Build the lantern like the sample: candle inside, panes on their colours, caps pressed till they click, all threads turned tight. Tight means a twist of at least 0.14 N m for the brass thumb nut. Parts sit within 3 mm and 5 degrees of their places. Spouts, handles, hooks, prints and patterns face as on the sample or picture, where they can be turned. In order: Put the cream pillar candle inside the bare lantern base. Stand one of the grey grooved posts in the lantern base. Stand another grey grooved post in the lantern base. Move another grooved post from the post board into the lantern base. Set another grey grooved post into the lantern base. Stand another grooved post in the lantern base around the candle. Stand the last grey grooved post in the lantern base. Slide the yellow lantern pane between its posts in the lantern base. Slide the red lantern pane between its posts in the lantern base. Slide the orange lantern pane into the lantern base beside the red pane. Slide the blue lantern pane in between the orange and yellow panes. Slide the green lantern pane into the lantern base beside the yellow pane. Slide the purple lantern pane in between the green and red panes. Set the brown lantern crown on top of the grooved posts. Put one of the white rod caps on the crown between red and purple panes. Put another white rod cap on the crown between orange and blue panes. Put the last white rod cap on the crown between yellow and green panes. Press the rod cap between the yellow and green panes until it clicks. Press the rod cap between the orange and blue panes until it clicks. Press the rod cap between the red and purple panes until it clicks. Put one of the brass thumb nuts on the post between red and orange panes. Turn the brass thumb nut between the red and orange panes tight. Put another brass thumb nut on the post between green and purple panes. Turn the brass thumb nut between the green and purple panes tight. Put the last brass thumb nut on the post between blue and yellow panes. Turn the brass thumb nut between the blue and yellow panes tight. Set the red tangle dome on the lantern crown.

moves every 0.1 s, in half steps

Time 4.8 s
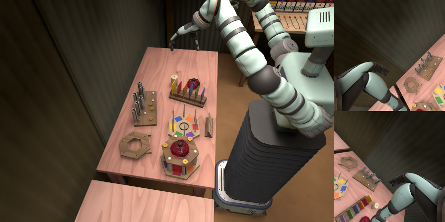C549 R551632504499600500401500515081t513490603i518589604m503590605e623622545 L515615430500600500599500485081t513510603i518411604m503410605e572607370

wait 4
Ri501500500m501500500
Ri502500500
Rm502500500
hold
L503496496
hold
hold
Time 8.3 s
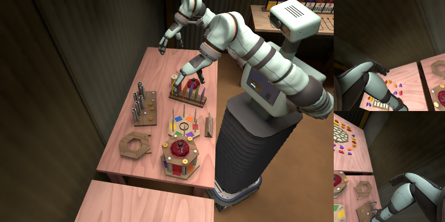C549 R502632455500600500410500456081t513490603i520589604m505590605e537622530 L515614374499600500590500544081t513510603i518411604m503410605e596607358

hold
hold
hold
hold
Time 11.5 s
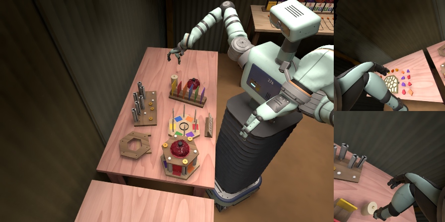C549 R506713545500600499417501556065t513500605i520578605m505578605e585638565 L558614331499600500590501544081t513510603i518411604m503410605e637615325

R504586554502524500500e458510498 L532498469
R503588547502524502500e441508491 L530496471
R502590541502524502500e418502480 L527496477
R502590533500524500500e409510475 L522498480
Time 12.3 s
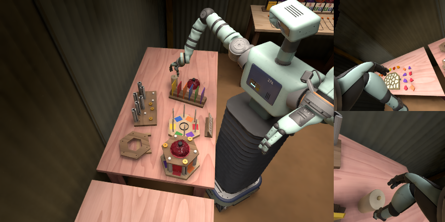C549 R507752561500600500440500580066t513500605i520579605m505578605e556644558 L568615321500600500590500544081t513510603i518411604m503410605e645618323

R504510499
hold
hold
L504498499
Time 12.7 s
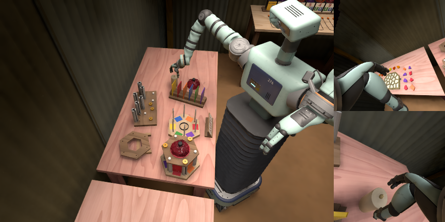C549 R507753561500600500441500581066t513500605i520579605m505578605e554645557 L568614321500600500590500544081t513510603i518411604m503410605e645618323

hold
hold
R502494500 L504496499
R502492500
hold
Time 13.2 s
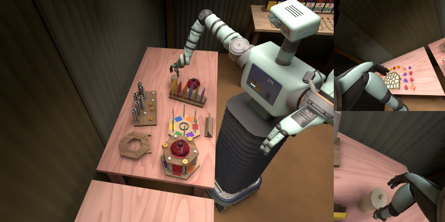C549 R507753561500600500441500581066t513500605i520579605m505578605e555645557 L568614320500600500590500544081t513510603i518411604m503410605e645618323

hold
hold
R500506500
R498514500e490514498
R498522500
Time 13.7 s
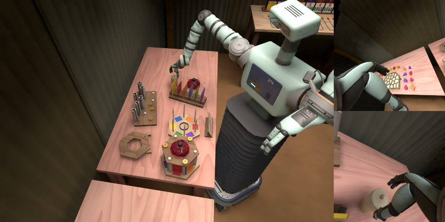C549 R507755561500600500441500581066t513500605i520579605m505578605e554646557 L568614320500600500590500544081t513510603i518411604m503410605e645618323

R500528500t500503500i500496500m500497500 L504496501
R500526500t500505500i500494500m500495500
R502518500
R502508498t500505500i500494500m500495500
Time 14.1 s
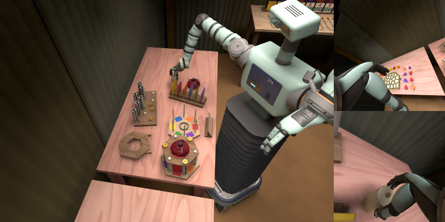C549 R506761561500600500441500581058t513504605i520574605m505575605e550651555 L568614320500600500590500544081t513510603i518411604m503410605e645618323

Rt500505500i500494500m500495500
R504496501i500494500m500495500
Rt500504500i500495500m500495500
Rt500504500i500498500m500495500
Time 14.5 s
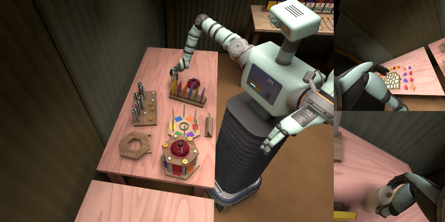C549 R507761561500600500441500581049t513508605i520568605m505570605e550651555 L568614320500600500590500544081t513510603i518411604m503410605e645618323

Rt500499500i500501500m500495500
Rt500504500i500498500m500499500
Rt500509500i500495500m500497499
R502494498t500516498i499493499m500495498
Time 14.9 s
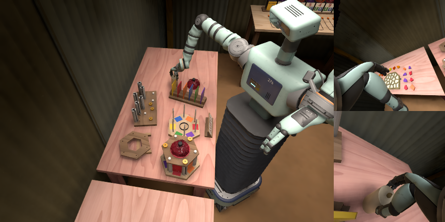C549 R507761561500600500441500581047t513508605i520567605m505568606e550651555 L568614320500600500590500544081t513510603i518411604m503410605e645618323

R502482500
R502468500t501515498i499492499m500493498
R500452498498494500500m500492499
R497438493498486500500
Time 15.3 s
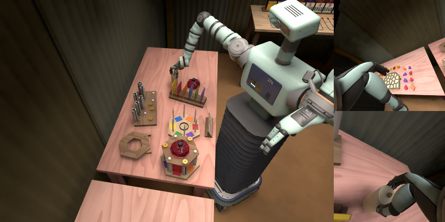C549 R506755561500600500440500580045t513510604i520567605m505568605e554647557 L568614321500600500590500544081t513510603i518411604m503410605e645618323

R492424480500476500500
R480414464500468502500
R472416446500464502500
R464424432500464500500
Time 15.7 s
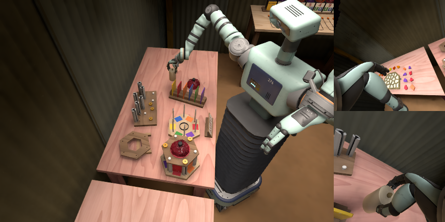C549 R502739553500600500423500564045t513509604i520567605m505567605e564639560 L569614321500600500590500544081t513510603i518411604m503410605e645618323

R462434423500464500500
R461442415500464500500
R465448408500464500500
R470454403500464500500
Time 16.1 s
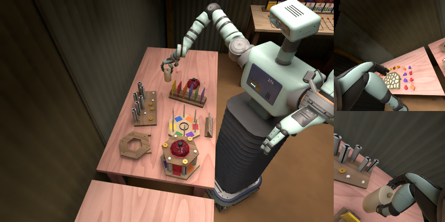C549 R493726535500600500409500541045t513509604i520567605m505567605e564638560 L568614320500600500590500544081t513510603i518411604m503410605e645618323

R476458400498464502500
R485462397498466502500
R493466395500466500500
R504468395500466500500
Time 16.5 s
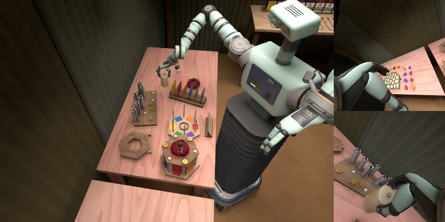C549 R489719516500600500402500519045t513509604i520567605m505567605e557639557 L568614320500600500590500544081t513510603i518411604m503410605e645618323

R514470397498466502500
R522472396498466500500
R532472398500468500500
R541476400500468500500
